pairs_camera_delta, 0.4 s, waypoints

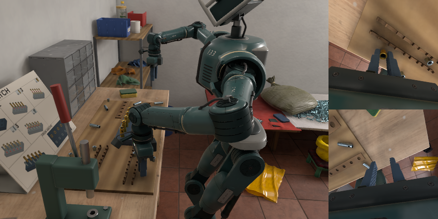R -57 -178 1473, -3 91 42, 31 -39 86, 32. L -73 204 891, -2 91 42, -29 -41 86, 17. Base. Camera 598, 3 -91 -42

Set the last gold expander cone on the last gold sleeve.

R: position x=+0 y=+0 z=+0 | L: position x=-64 y=-104 z=+81 rotation rx=+10.0 ry=+1.7 rz=+3.8 grip=-17
